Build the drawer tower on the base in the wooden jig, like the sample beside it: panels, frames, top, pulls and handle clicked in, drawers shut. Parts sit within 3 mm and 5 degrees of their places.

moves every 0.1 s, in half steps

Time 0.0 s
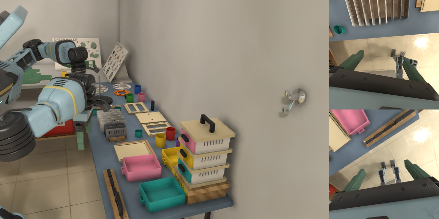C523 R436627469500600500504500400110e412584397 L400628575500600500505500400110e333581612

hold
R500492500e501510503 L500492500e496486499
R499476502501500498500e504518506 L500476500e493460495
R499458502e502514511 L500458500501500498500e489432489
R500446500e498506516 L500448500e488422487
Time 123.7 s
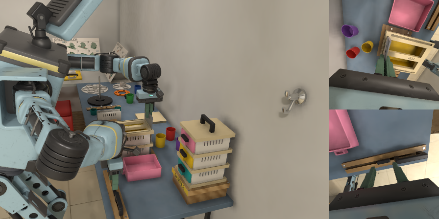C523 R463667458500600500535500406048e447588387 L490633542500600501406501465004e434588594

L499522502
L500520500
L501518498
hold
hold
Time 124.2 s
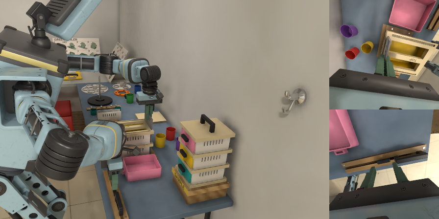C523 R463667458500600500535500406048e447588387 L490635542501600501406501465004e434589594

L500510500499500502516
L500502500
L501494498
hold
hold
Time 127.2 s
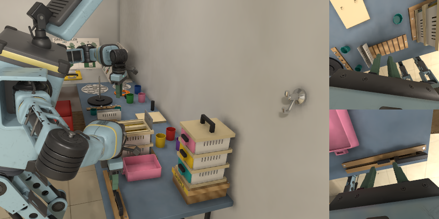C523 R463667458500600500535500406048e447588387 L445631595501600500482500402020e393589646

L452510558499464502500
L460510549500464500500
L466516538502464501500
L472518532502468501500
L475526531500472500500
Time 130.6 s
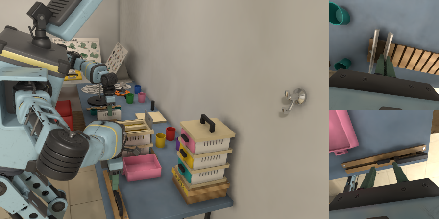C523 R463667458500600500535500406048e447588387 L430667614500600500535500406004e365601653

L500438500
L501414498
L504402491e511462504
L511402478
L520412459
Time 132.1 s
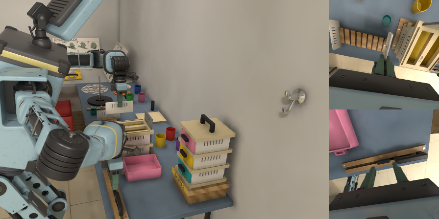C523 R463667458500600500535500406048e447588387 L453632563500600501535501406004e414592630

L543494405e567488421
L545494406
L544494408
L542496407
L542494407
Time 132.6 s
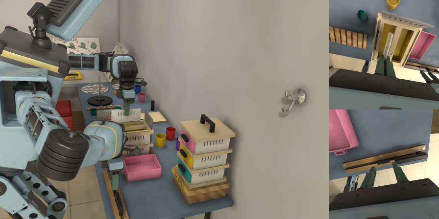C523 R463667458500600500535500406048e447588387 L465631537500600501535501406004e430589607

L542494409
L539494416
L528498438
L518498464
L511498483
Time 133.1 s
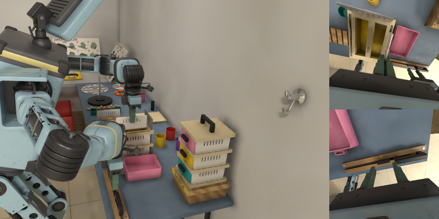C523 R463667458500600500535500406048e447588387 L473630520500600501535501406004e436588586

L505498493e503490493
L501500496
hold
hold
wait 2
L509504505
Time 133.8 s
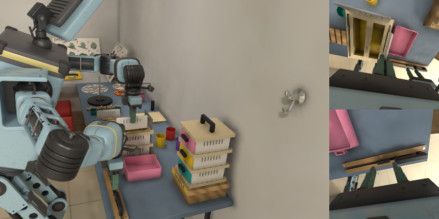C523 R463667458500600500535500406048e447588387 L473629519500600501535501406004e436587585

L521510508
L521516508
L513522505
L507522503
L502522501
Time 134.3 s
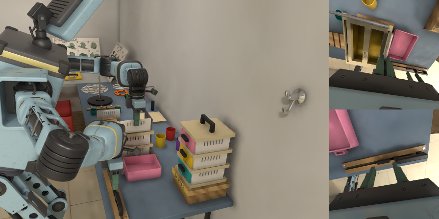C523 R463667458500600500535500406048e447588387 L477634521500600501535501406004e436589585

L500520500
L500518500
L501518498
hold
hold
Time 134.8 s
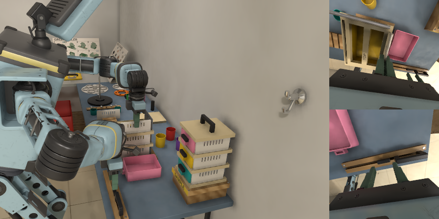C523 R463667458500600500535500406048e447588387 L477635521501600501535501406004e436590585

L500510500499500502516
L500502500
hold
hold
hold
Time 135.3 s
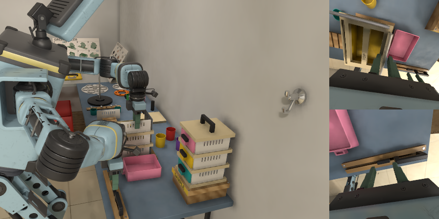C523 R463666458500600500535500406048e447588387 L477636521500600501535501406020e436590585

L500498500
hold
hold
L500484500
L500468500
L499456504
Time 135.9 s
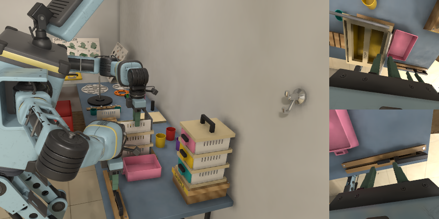C523 R463666458500600500535500406048e447588387 L477632521500600501535501406020e436588585

L492456514
L483472534
L472496556e487498561
L462510575500500500500
L456514586
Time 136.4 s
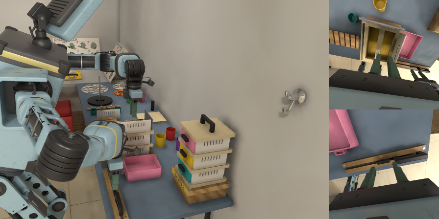C523 R463667458500600500535500406048e447588387 L471627532500600501535501406020e434586597

L454516591
L454516591
L454516591e450510586
L454516591
L454516591
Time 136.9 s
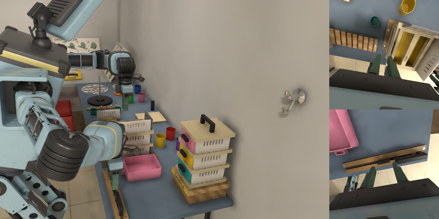C523 R463666458500600500535500406048e447588387 L459631557500600500535500406020e421590622

L454518591
L454516591
L454516591
L452516591e413500563
L455516590e409496559
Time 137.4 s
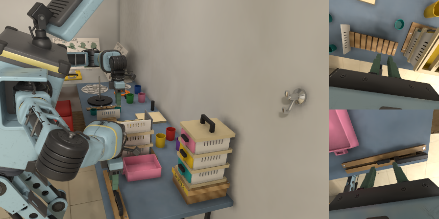C523 R463667458500600500535500406048e447588387 L446636582500600500535500406020e399593642

L455516590
L454518591
L454516591
L455520590
L457532584
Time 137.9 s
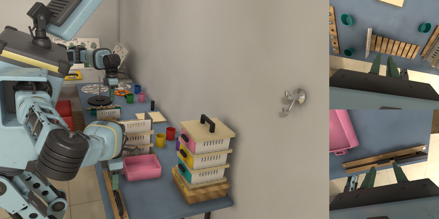C523 R463667458500600500535500406048e447588387 L434640607500600500535500406020e373593653

L462548575
L471568558
L480578540
L490562520501500498500
L497538507e494502500
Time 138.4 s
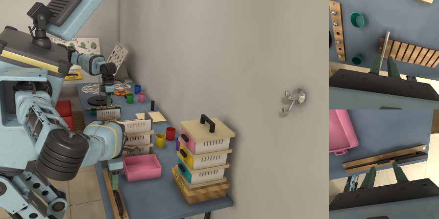C523 R463667458500600500535500406048e447588387 L427657621500600500535500406020e358596655

L499520502
L500510500
hold
hold
hold
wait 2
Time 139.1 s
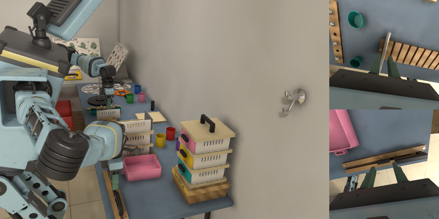C523 R463667458500600500535500406048e447588387 L427660621501600500535500406020e358596655

L500518500
L500536500
L500544500
L502540501502500501500
L500526500
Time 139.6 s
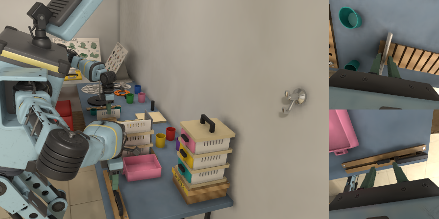C523 R463667458500600500535500406048e447588387 L427669621500600500535500406020e360599655

L500510500500500500500
L500502500
hold
L500500500500500500480
hold
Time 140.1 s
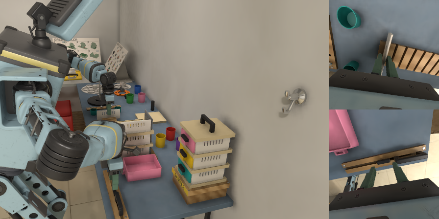C523 R463667458500600500535500406048e447588387 L427670621500600500535500406006e360599654

hold
hold
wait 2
L500484500
L501468496
L508458486
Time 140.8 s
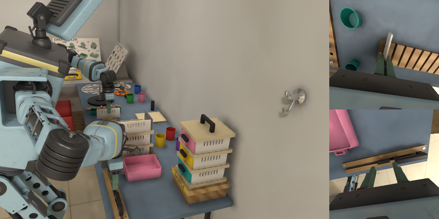C523 R463667458500600500535500406048e447588387 L427666621500600500535500406004e359598655

L515456472
L527458448
L535462426
L542464413e586504484
L545460412e592500478
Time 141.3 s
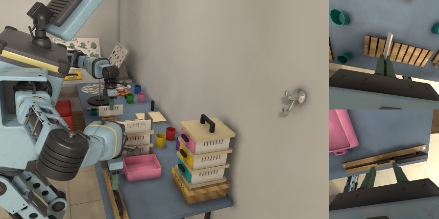C523 R463667458500600500535500406048e447588387 L435655605500600501535501406004e374599652

L543460412e593500470
L543462412e592500463
L543460412e592496456
L543460412e590492451
L543460412
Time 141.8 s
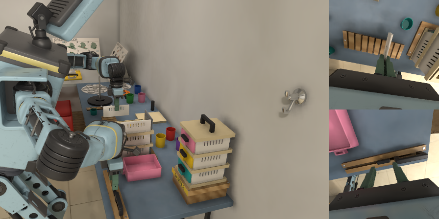C523 R463667458500600500535500406048e447588387 L446644581500600501535501406004e399598641

L543460412
L543462412
L542462413
L541462415e564470430
L539464421e555450436
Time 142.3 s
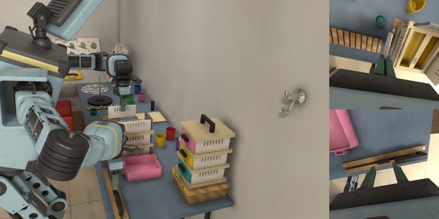C523 R463667458500600500535500406048e447588387 L458634557500600501535501406004e420593622

L529474441e538456452
L516486463
L509492482
L505496493
hold
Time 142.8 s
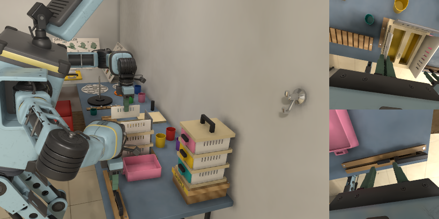C523 R463667458500600500535500406048e447588387 L462630548500600501535501406004e426587614

hold
hold
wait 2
L511504504
L520508510
L520516510
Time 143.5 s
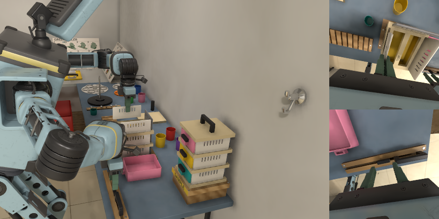C523 R463667458500600500535500406048e447588387 L464630549500600501535501406004e426587614

L514520508
L507522503
L502522501498500499500
L500522500
L500518500
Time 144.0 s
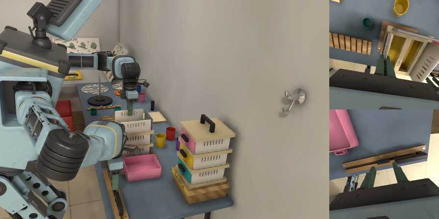C523 R463666458500600500535500406048e447588387 L466635550500600500535500406004e426590614

L500518500
hold
hold
hold
L500510500499500502516
L500502500
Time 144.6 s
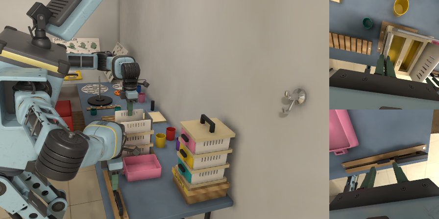C523 R463667458500600500535500406048e447588387 L466636550500600500535500406011e426591614

L503496499500500500500
hold
L498498499
hold
hold
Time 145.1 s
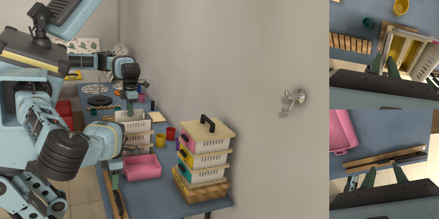C523 R463666458500600500535500406048e447588387 L466635550500600501535501406020e426590614

hold
L500486500
L500470500
L499456504
L495454513
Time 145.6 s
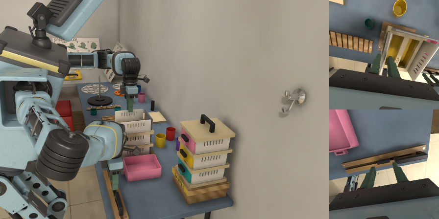C523 R463667458500600500535500406048e447588387 L466628550500600501535500406020e426587614

L486468535e482478530
L478488558500500500540
L470498578500500500540
L465500590500500500540
L465504591500500500529
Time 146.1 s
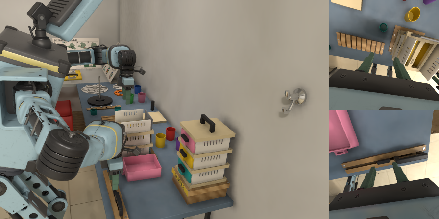C523 R463667458500600500535500406048e447588387 L459625569501600500535500406063e416586628

L466510588
L473526569
L481540548
L490544526
L496536509e488510508
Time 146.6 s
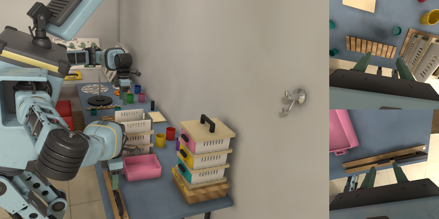C523 R463667458500600500535500406048e447588387 L454634583500600500535500406070e403590640

L499520502
hold
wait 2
L501500498
hold
L501500498
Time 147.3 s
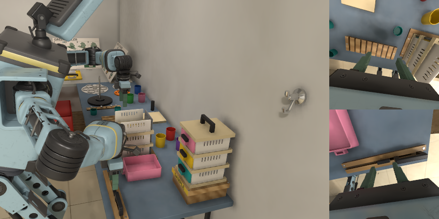C523 R463667458500600500535500406048e447588387 L454635583500600500535500406070e403591640

hold
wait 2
R500518500
R497534501
R497540501e513504510
R500536500
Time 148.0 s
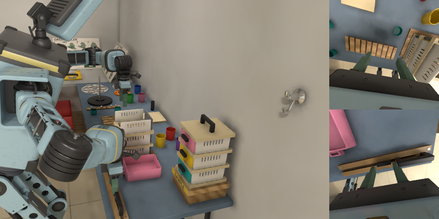C523 R463672458500600500535500406048e449589388 L454635583500600500535500406070e403591640

R500524500
hold
R500502500
R502502501500500500460
R502502501500500500460
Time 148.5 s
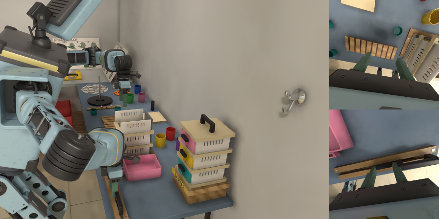C523 R463675458500600500535499406043e450590389 L454635583500600500535500406070e403591640

R502502501502500501490
R500502500502500501490
R500502500500500500490
hold
hold
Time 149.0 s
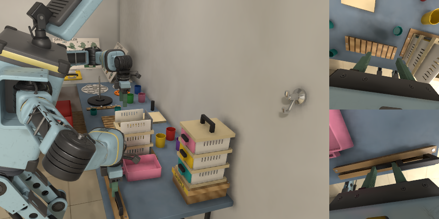C523 R463675458500600500535500406043e450590389 L454635583500600500535500406070e403591640

hold
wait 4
R500486500
R500470504
R503464520
R504470545500502500500
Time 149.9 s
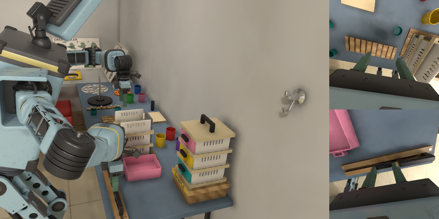C523 R463670462500600500534500406043e450589389 L454635583500600500535500406070e403591640

R507474576500504500500
R509476598500506500500e583494586 L502502501
R508476606500506500500e582492598
R508478602502504501500e568494597
R505484575502504501500
